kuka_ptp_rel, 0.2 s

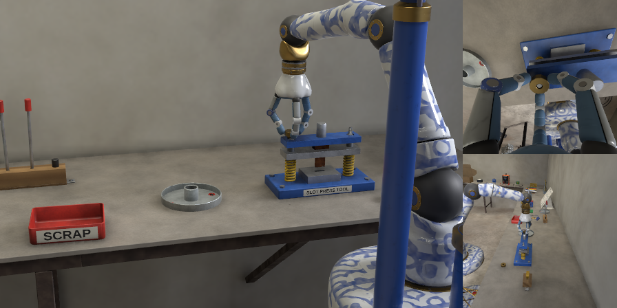R joints -7 24 9 80 -4 76 146, 538 120 159, 0 0 -100, -62 -78 0, 32, tips 0 -26 145, 20 12 145, -21 12 145. Torso joints 400. Base. Camera -1044 708 657, 92 -25 -32, -26 -97 0

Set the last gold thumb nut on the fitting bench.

PTP_REL {A1 -1.11, A2 -0.01, A3 -1.63, A4 -0.04, A5 0.74, A6 -0.05, A7 8.18}
GRIP(22.4)
SET_thumb({thumb_x 0.0, thumb_y 5.6, thumb_z -1.0})
SET_index({index_x -6.0, index_y -4.1, index_z -2.0})
SET_middle({middle_x 6.1, middle_y -2.7, middle_z -2.1})
